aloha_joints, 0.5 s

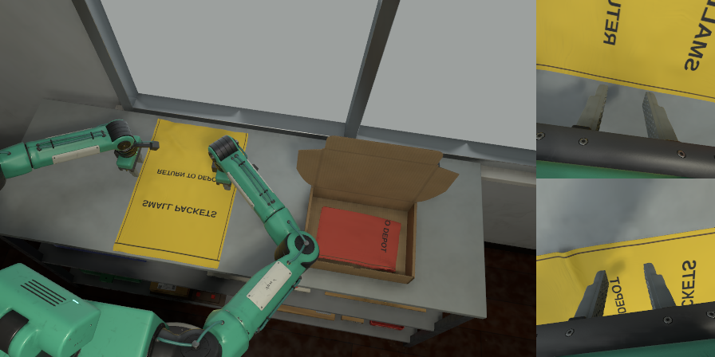R joints 64 29 -67 81 65 -94 137, 673 -173 81, 3 1 -100, -100 0 -3, 43. L joints 87 27 -104 80 89 -74 -37, 672 144 82, 2 0 -100, -100 0 -2, 43. Torso joints 712. Base. Camera 9 -415 1457, 45 7 -89, 16 -99 0
[1.516, 0.479, -1.813, 1.398, 1.551, -1.284, -0.642, 0.39, 1.110, 0.509, -1.164, 1.421, 1.129, -1.637, 2.383, 0.39, 0.712, 0.000, 0.000, 0.000]

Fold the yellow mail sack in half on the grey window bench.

[1.522, 0.504, -1.810, 1.457, 1.546, -1.294, -0.610, 0.39, 1.097, 0.532, -1.156, 1.482, 1.138, -1.657, 2.414, 0.39, 0.712, 0.000, 0.000, 0.000]
